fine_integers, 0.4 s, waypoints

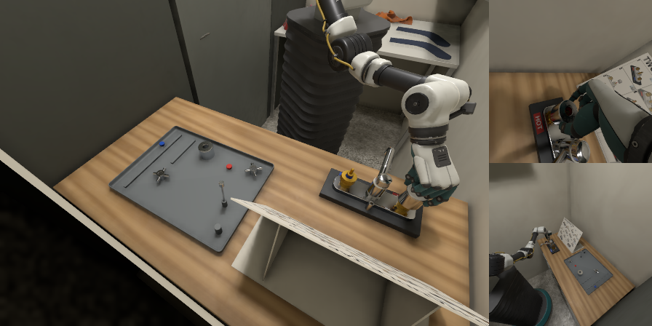R 675 -220 112, 0 0 -100, 99 -13 0, 30, tips 15 15 124, 16 76 125, 6 45 63, -10 43 56, -22 42 51. Base. Camera 804 -705 589, -61 20 -76, 36 93 -4
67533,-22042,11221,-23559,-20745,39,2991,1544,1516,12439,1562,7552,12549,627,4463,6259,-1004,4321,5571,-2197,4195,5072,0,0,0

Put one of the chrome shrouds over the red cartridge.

67496,-22038,10166,-23562,-20744,40,1517,1581,2758,12292,1600,6304,12357,625,4465,6250,-1035,4263,5583,-2159,4195,5066,0,15,0
